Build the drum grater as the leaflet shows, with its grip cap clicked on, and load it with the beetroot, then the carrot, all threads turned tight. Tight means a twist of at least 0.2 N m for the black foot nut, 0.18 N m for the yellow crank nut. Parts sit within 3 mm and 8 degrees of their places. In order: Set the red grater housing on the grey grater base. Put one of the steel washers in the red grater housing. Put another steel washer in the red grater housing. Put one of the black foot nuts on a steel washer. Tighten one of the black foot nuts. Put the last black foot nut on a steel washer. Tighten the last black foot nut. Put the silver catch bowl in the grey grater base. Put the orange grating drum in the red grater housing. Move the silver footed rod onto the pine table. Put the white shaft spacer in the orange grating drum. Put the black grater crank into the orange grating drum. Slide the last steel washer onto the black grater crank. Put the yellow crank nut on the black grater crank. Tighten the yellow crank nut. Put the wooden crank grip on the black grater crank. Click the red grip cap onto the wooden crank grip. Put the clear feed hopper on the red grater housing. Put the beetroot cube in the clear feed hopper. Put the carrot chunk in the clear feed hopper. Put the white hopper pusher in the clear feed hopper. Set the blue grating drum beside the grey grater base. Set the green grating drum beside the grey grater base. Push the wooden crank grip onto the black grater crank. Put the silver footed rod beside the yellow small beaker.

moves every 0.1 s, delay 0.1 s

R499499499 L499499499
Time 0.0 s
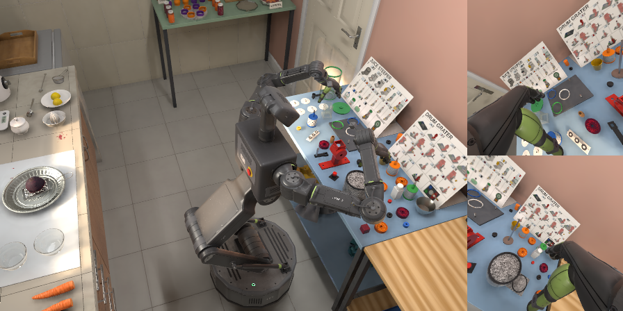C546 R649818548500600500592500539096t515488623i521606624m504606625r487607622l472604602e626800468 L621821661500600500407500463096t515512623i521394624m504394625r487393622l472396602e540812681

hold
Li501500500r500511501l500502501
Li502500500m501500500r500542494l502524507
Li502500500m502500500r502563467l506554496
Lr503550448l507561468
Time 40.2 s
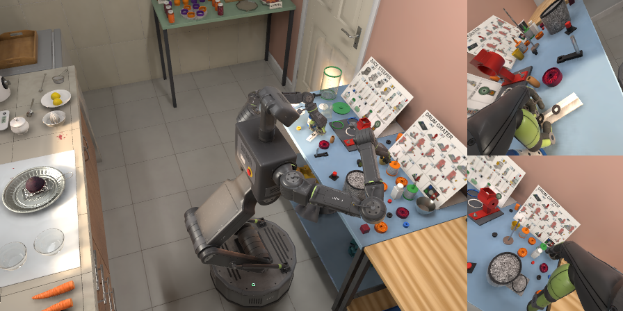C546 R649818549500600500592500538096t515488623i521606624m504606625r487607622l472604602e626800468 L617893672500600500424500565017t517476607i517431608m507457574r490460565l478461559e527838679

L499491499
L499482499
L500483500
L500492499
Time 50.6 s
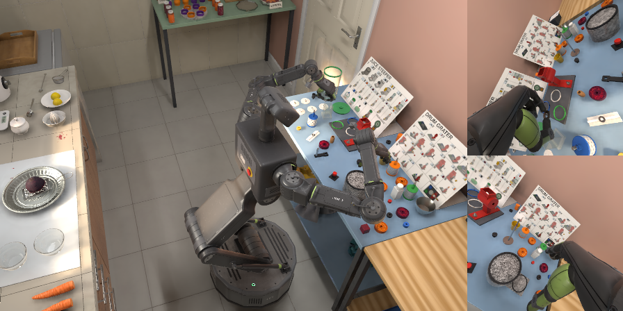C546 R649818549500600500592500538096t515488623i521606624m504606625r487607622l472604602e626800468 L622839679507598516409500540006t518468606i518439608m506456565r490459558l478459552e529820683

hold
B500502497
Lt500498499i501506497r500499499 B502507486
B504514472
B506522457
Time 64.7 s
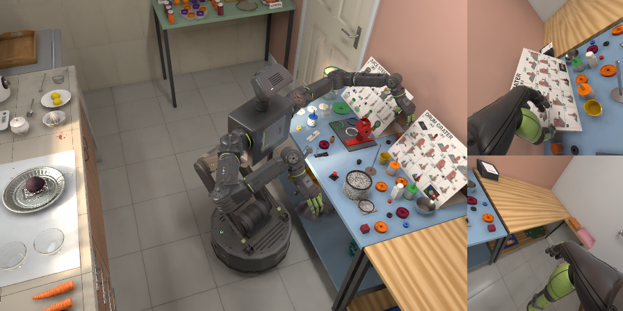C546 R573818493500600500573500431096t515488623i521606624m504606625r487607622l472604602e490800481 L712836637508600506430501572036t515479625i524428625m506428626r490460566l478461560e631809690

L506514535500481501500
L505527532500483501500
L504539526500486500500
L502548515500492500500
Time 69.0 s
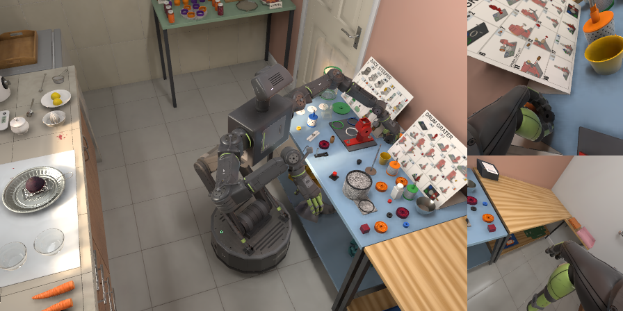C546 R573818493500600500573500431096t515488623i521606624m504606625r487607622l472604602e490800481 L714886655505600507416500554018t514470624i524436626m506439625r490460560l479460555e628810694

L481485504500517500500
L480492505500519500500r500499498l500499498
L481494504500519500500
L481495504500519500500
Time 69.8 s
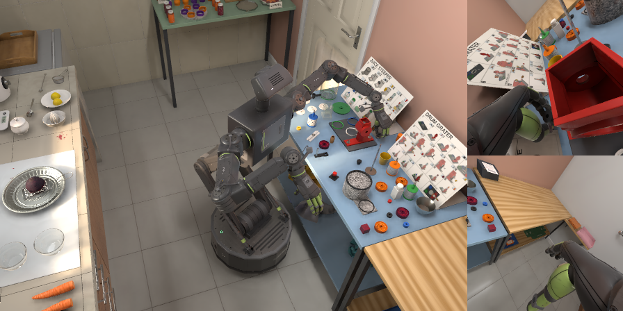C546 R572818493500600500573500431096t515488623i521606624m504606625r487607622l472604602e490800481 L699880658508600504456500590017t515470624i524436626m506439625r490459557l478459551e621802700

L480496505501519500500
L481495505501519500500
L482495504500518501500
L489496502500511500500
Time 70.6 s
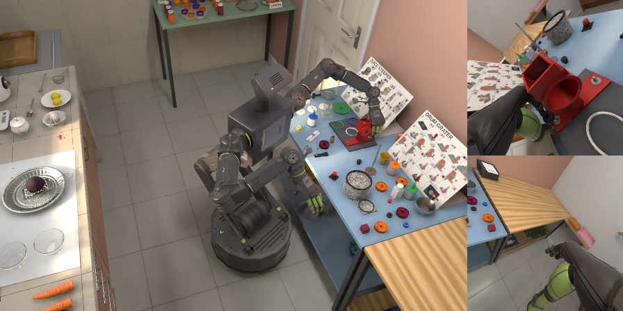C546 R573818493500600500573500431096t515488623i521606624m504606625r487607622l472604602e490800481 L690878660509600501486500599018t515471624i524436625m506439625r490458556l478459551e619801701

hold
L501502500499500503500
L502506501498500506500
L501506500
L500504500
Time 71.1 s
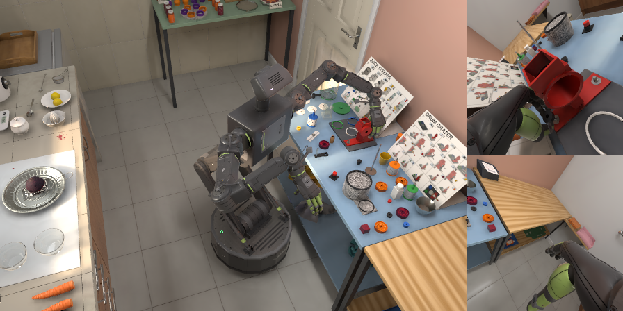C546 R573818493500600500573500431096t515488623i521606624m504606625r487607622l472604602e489800481 L691880660503600499486501599018t515471624i524436625m506439625r490458556l478459551e622804699

L499503500
L499502500
hold
hold
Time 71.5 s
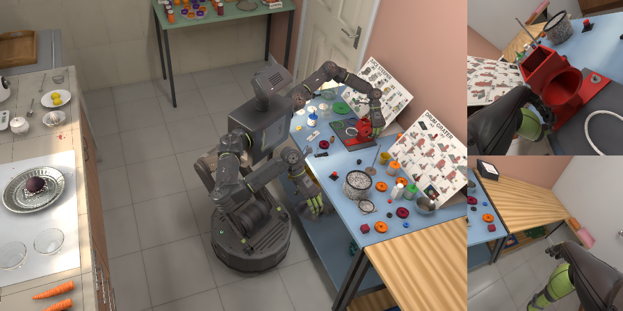C546 R572818493500600500573500431096t515488623i521606624m504606625r487607622l472604602e489800481 L691882660503600500486501599018t515471624i524436625m506439625r490458556l478459551e622804699

L499499500
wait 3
L499502499
L499505499
L499505500
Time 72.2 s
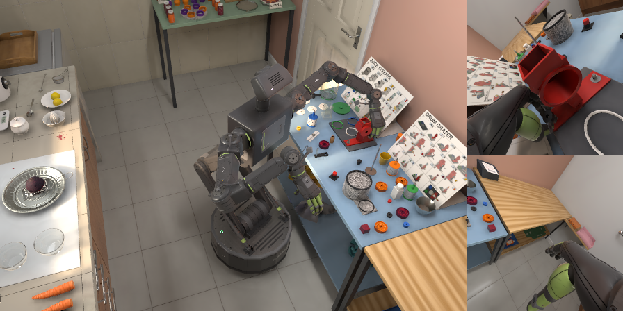C546 R572818493500600500573500431096t515488623i521606624m504606625r487607622l472604602e489800481 L691883660503600500486501599018t515471624i524436625m506439625r490458556l478459551e622804699

L499502500
hold
L499499500
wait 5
L499500500
hold
hold
L498499501t501488497i499507498m500504499r500499499
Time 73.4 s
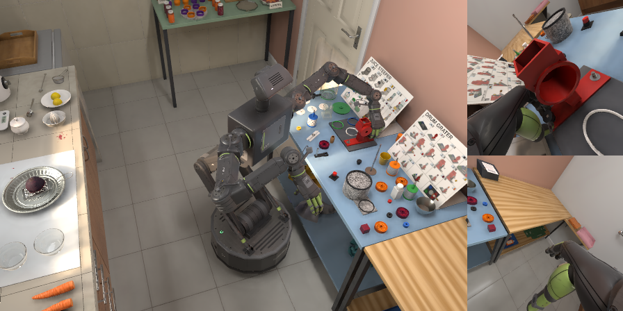C546 R572818493500600500573500431096t515488623i521606624m504606625r487607622l472604602e490800481 L690884661504600499486501599018t515470624i524436625m506439625r490458556l478459551e623805698

L497499501t500496499i500502499m500501499r500499500
Lt500501500i500499500m500499500r500501500
L498499501500499501500t500504500i500497500m500497500r500501500
L499499501499495507500t500505500i500496500m500496500
L500499501498492512500t501507500i500493500m500491500r500500503l500501501
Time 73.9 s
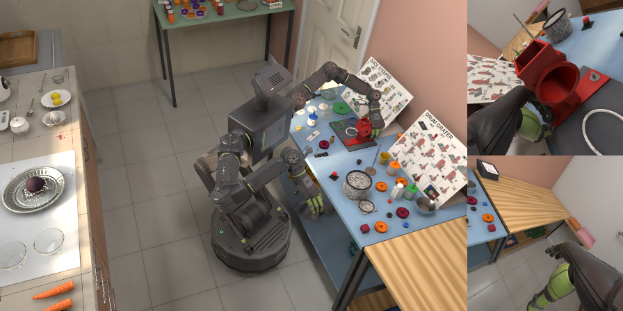C546 R572818493500600500573500431096t515488623i521606624m504606625r487607622l472604602e490800481 L690884661499600499482501598025t514474624i524432626m506435625r490458556l478459551e623805698

L501499500498490514500t501504500i500495500m500491500r500501504l500502505
L502499500498490514500i500498500r500501508l500501504
L501499500499494509500m500499500
Ll501500502
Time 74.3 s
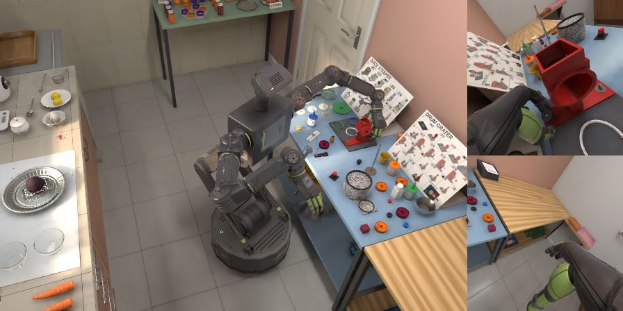C546 R573818493500600500573500431096t515488623i521606624m504606625r487607622l472604602e490800481 L690885661481598495470499595035t515478624i524428626m506427625r490460564l478460555e627809695

Lr500500502
Ll500500502
L497498500l500500502
L485498503
L476498504
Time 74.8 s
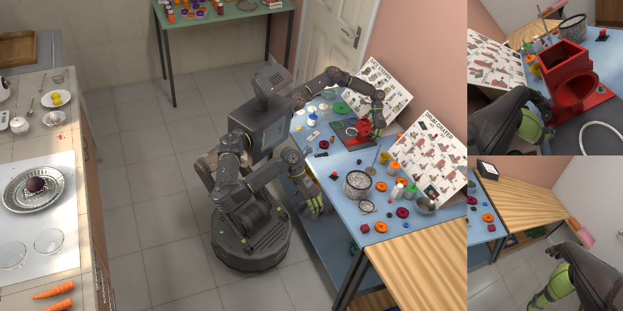C546 R573818493500600500573500431096t515488623i521606624m504606625r487607622l472604602e489801481 L689885661481598495470499595035t515478624i524428626m506428625r490460566l478460558e625807696

L485498490l500500501
L503499477m500503499
L524500484
L539499503m500501500l501501501
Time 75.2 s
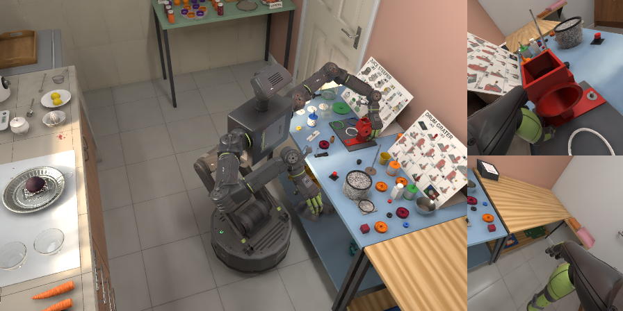C546 R572818493500600500573500431096t515488623i521606624m504606625r487607622l472604602e489800481 L687884656481598495470499595034t515478624i524428626m506428625r490460566l478460559e626808695

L529499519t497499500
L507498528499500499500t492493500
L482498521t497497500
L463497503t500499500
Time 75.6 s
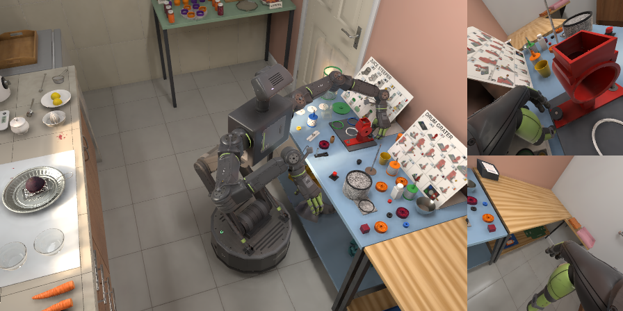C546 R573818493500600500573500431096t515488623i521606624m504606625r487607622l472604602e490800481 L695885665481598495470500595034t515478625i524428626m506429625r490460566l479461560e628811693

L462499485
L480499474i500507499
L508499475m501506499
L532499491i500501500m501501500
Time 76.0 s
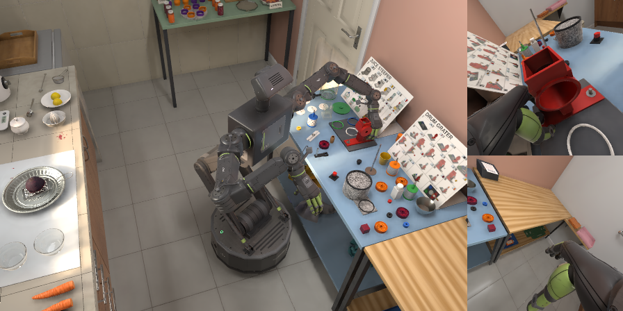C546 R572818493500600500573500431096t515488623i521606624m504606625r487607622l472604602e489801481 L685884657482598495470500595034t515477625i524429625m506428625r490460566l479461560e625806696

L538500510
L521499524t493497499i500499500m500499500
L496499527t494494499
L473498515t499499500
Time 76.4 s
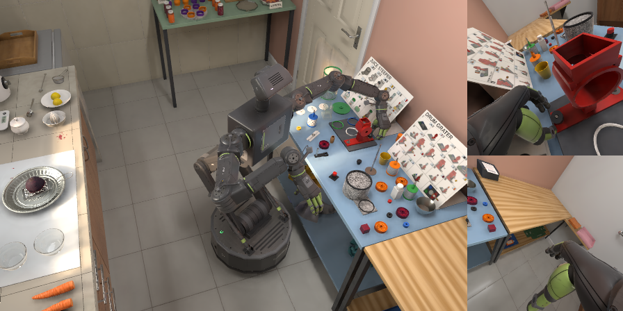C546 R573818493500600500573500431096t515488623i521606624m504606625r487607622l472604602e490800481 L696885663481598494470500595034t515478624i524429625m507429625r490460566l479461560e629813692

L460497495
L467499479i501506499
L490500471i500505500m501506499
L519499481i500501500
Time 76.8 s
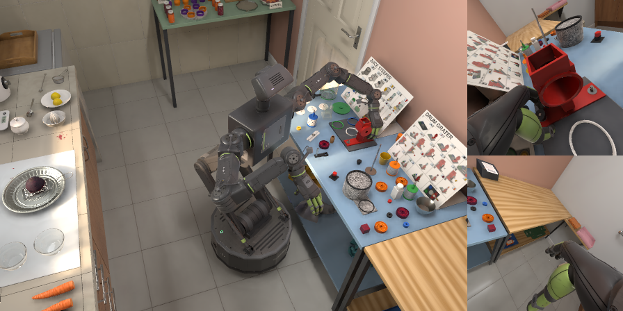C546 R572818493500600500573500431096t515488623i521606624m504606625r487607622l472604602e489801481 L684885659482598495470499595035t515478625i524428625m506427625r490460566l479461560e624805697

L538499500m500501500
L532500516
L512499527t494494499
L486498523
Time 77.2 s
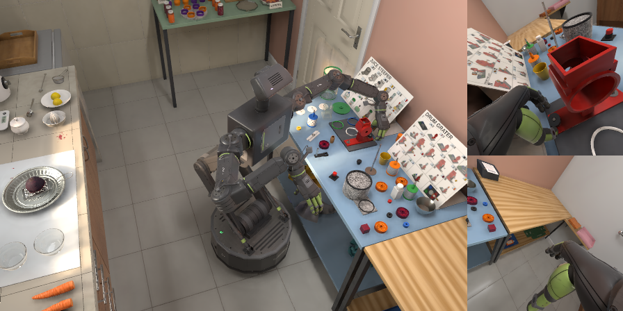C546 R573818493500600500573500431096t515488623i521606624m504606625r487607622l472604602e490800481 L696885661481598494470500595035t515479625i524429625m506429625r490460566l479461560e630814691

L465497506
L460498488e479471522
L476499476i500508499
L503499473i500503500
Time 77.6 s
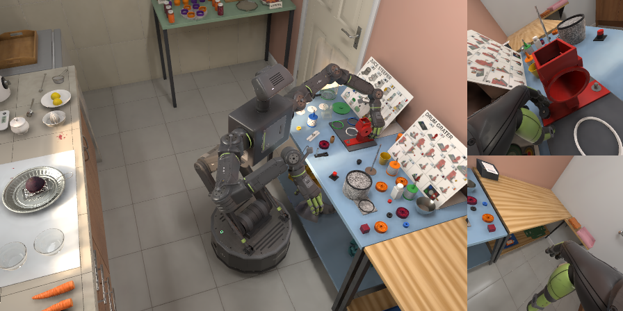C546 R572818493500600500573500431096t515488623i521606624m504606625r487607622l472604602e489800481 L685885661482598495470499595036t515478624i524428625m506426626r490460566l479461560e623804698

L528500487i500501500
L539500506i500499500
L525499522
L502498528t494493499
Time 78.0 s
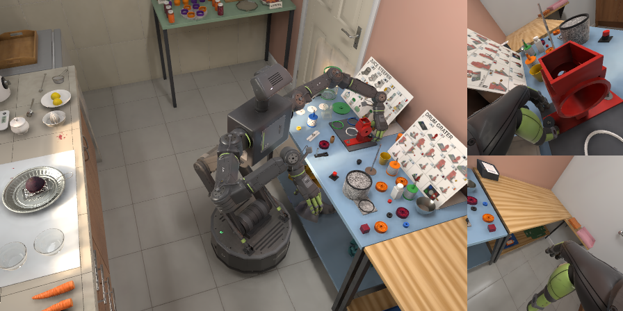C546 R572818493500600500573500431096t515488623i521606624m504606625r487607622l472604602e490800481 L695885659481598494469500595037t517481625i524429625m506429625r490460566l479461560e631814690

L477498518t499498500
L460497498
L464499482i501504500
L485499472i500506500
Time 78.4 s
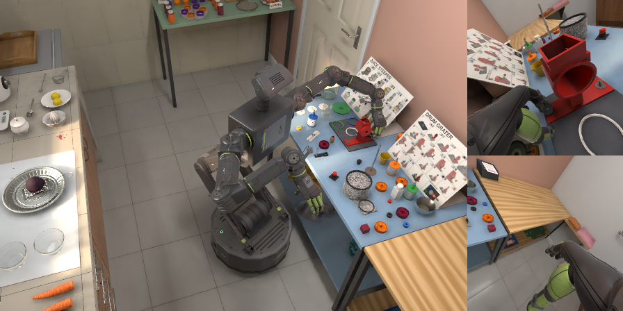C546 R573818493500600500573500431096t515488623i521606624m504606625r487607622l472604602e489800481 L687885663482598494470500595038t514477625i524426625m506423626r490460566l479461560e624804697

L514499478i500502500m500504499
L535500495t501500500
L535500513
L517498525t493495499i500499500
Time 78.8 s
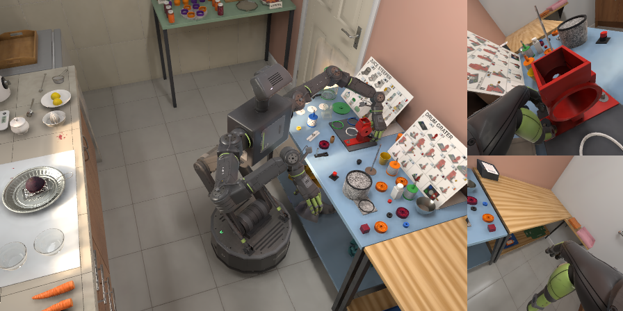C546 R572818493500600500573500431096t515488623i521606624m504606625r487607622l472604602e490800481 L693885658481598495470499595039t520484625i524429625m506429625r490460566l479461560e630813691

L491499525
L469498510t499499500
L460497492
L472499478i501507499
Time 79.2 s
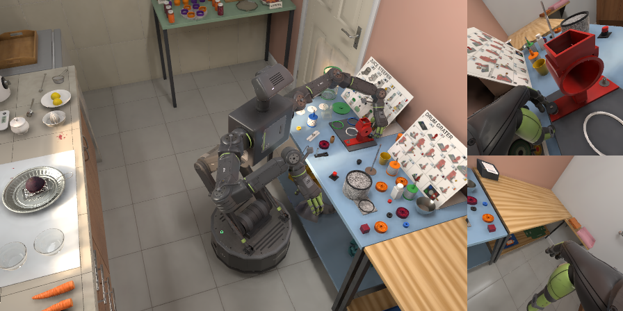C546 R573818493500600500573500431096t515488623i521606624m504606625r487607622l472604602e489800481 L689885664482598494469500595038t514478625i523423626m506426626r490460566l479461560e625805697

L496500472
L524499484i500501500
L539499503
L529499519
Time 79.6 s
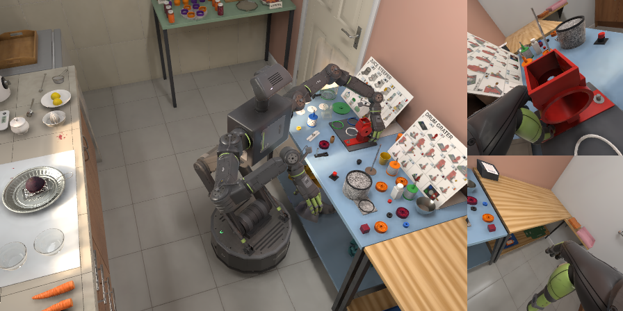C546 R572818493500600500573500431096t515488623i521606624m504606625r487607622l472604602e490800481 L690885657481598495470499595038t521482625i524429625m506429625r490460566l479461560e629812692

L506499528t494493499
L481498521
L462497502t500499500
L462498485t501500500
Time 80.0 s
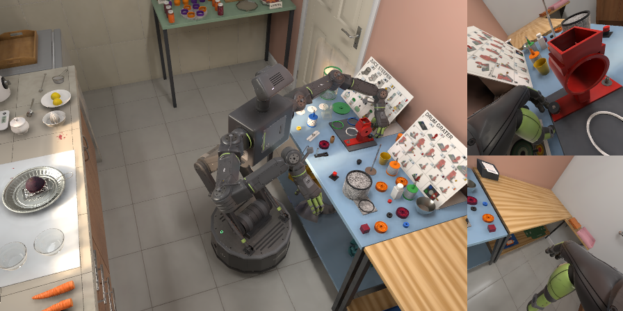C546 R573818493500600500573500431096t515488623i521606624m504606625r487607622l472604602e489800481 L692885665482598494469500595037t514477625i523422626m506429625r490460566l479461560e626807695

L480499474i500507499
L508499475
L532500491
L538500510i500499500
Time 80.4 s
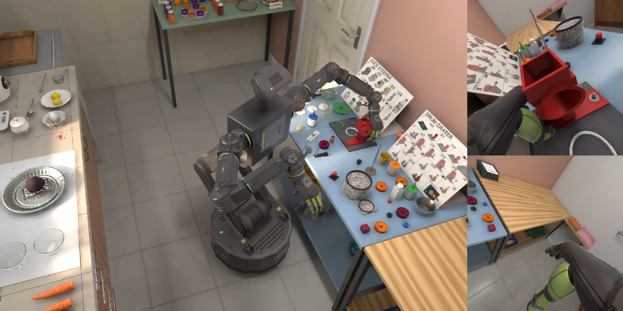C546 R572818493500600500573500431096t515488623i521606624m504606625r487607622l472604602e490800481 L688885656482598495470500595034t516478625i524429625m506429625r490460566l479461560e628810694

L521499524t493497499
L496499527t494494499
L473497514t499498499
L459497495
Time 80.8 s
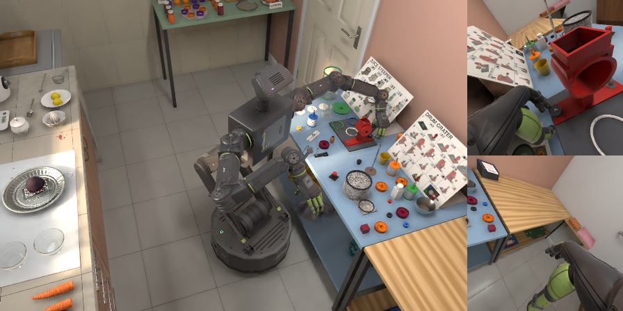C546 R573818493500600500573500431096t515488623i521606624m504606625r487607622l472604602e489800481 L694886665482598494469500595035t514478624i523427625m506429625r490460566l479461560e628809694

L467499479t501500500i501506499
L490500471i500505500
L519499481i500501500
L538500500
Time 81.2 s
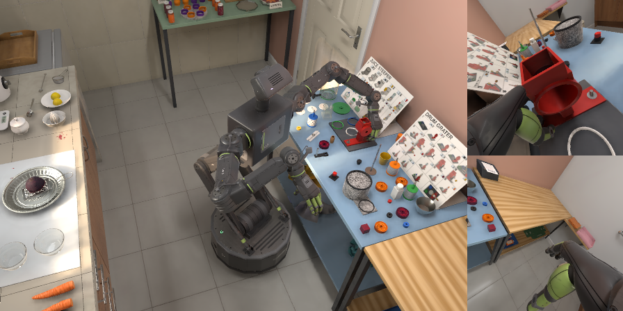C546 R572818493500600500573500431096t515488623i521606624m504606625r487607622l472604602e489800481 L686885656482598495470500595033t515477624i524429625m506429625r490460566l479461560e626807695

L532500517t499500500
L512498527t493493499
L486498523
L466497505t500499500
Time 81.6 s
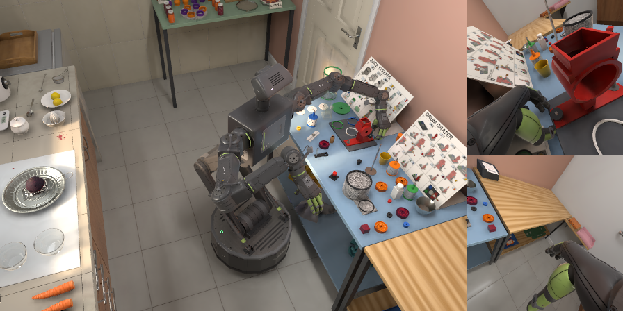C546 R573818493500600500573500431096t515488623i521606624m504606625r487607622l472604602e489800481 L695886664481598494470500595034t515478624i524429625m506429625r490460566l479461560e629812692

L461498488e482462517
L476499476i501508499e492484507
L502499473i500503500e505511497
L528500487i500501500
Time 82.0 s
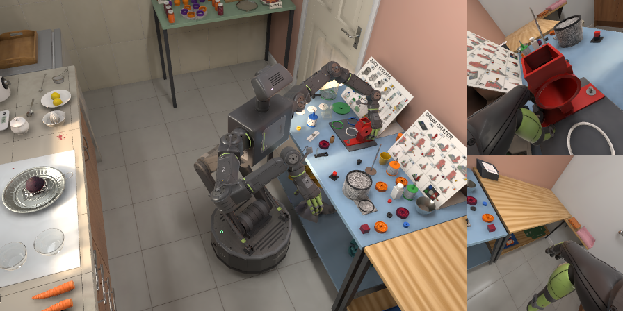C546 R572818493500600500573500431096t515488623i521606624m504606625r487607622l472604602e489800481 L685885658482598495470500595034t515477624i524429625m506428625r490460566l479461560e625805696

L539500506i500499500
L525499522
L502499528t492493499
L477498518t498498500
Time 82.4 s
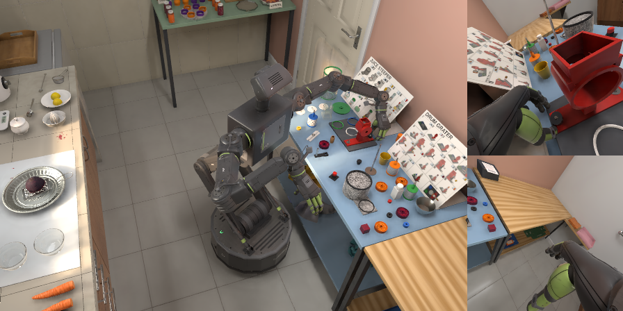C546 R573818493500600500573500431096t515488623i521606624m504606625r487607622l472604602e490800481 L696886662481598494470500595035t516479624i524429625m506429625r490460566l479461560e630814691

L460497499
L469498489t501500500
L498499490i500507500
L515500493i500502500m501506499
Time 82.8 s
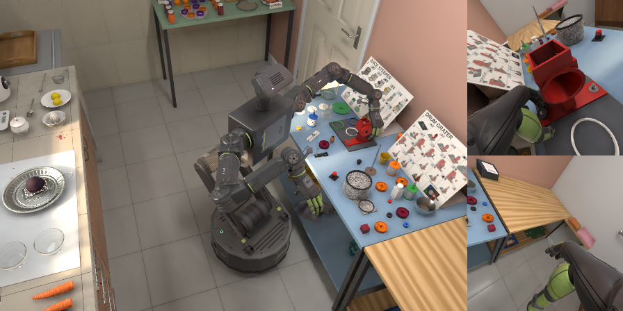C546 R572818493500600500573500431096t515488623i521606624m504606625r487607622l472604602e489800481 L686885662482598495470500595036t515477624i524428625m506425626r490460566l479461560e626805695

L511500496m500504499
Li500499500m500501500
L499498499m500499500
hold
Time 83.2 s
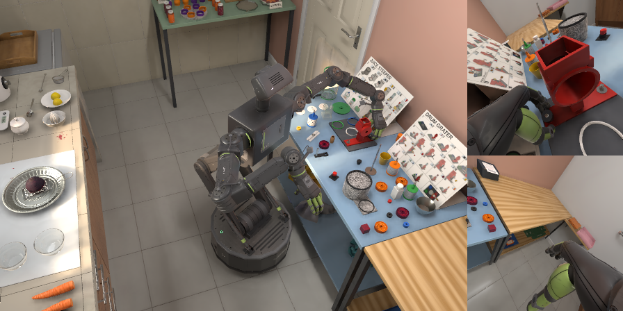C546 R573818493500600500573500431096t515488623i521606624m504606625r487607622l472604602e489800481 L690886661481598495470500595033t515477624i524429625m506430625r490460566l479461560e627808694

L490498503
L479499507
L482499498
L495499480
